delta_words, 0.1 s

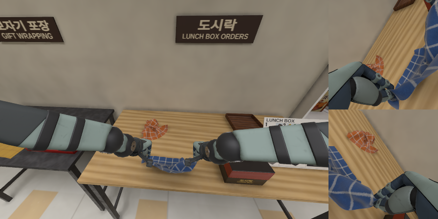R 140 465 313, 0 100 0, -4 0 100, 0, tips 9 34 105, 18 41 105, 4 42 106, -11 38 102. L -77 468 326, 1 100 0, -35 0 -94, 0, tips 11 -31 105, 19 -40 105, 3 -40 106, -11 -39 102. Base. Camera 695, 0 56 83, 100 0 0

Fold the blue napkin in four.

R right 7 up 40 near 22 ccw 3t504508498i499494498m500498499r500500500 L left 10 up 42 near 21 tipnear 1 ccw 1 tipleft 1t502482493i497509496m501505497r500500500 B500500500
